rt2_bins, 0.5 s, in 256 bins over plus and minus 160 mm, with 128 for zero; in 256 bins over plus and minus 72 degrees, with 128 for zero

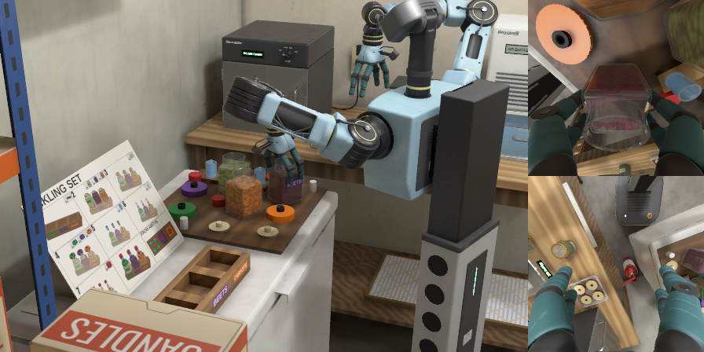R 347 -219 288, 0 0 -100, 0 100 0, 112, tips 19 -66 131, 19 66 131, -19 66 131, -19 -66 131. L 390 116 99, -4 -22 -97, 98 -19 0, 73, tips 19 45 131, 19 -44 131, -19 -44 131, -19 45 131. Base. Camera -855 1550 905, 62 -67 -40, -73 -68 0

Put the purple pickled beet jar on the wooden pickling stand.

0 128 128 128 128 128 128 0 128 128 128 128 128 128 128 128 128 128 128 128 127 132 164 128 129 132 124 128 125 127 128 133 126 128 133 126 128 123 126 128 128 128
